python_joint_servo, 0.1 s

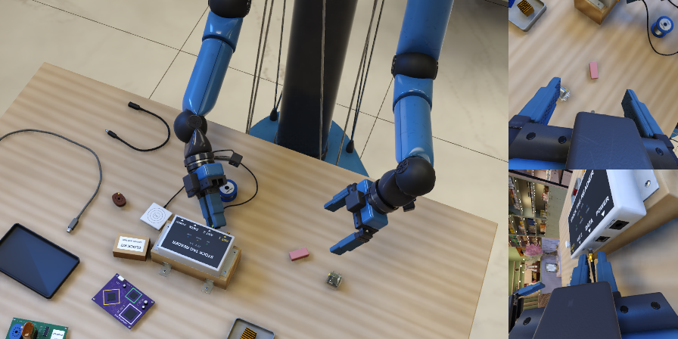R joints 4 -6 83 69 -33 -14, 563 -137 58, 81 45 -38, -10 -53 -84, 15. L joints 3 15 89 34 -94 -73, 557 116 125, 15 -56 -82, -97 -25 -1, 94. Torso joints 749. Base. Camera 1398 35 1495, -57 -7 -82, -19 98 5
right.servo_j([0.071, -0.096, 1.446, 1.197, -0.577, -0.236])
right.gripper.move(0.015)
left.servo_j([0.055, 0.253, 1.550, 0.600, -1.643, -1.278])
left.gripper.move(0.094)
torso.move(0.749)
base.move(0.000, 0.000, 0.000)

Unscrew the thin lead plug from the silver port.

right.servo_j([0.084, -0.092, 1.427, 1.276, -0.595, -0.281])
right.gripper.move(0.006)
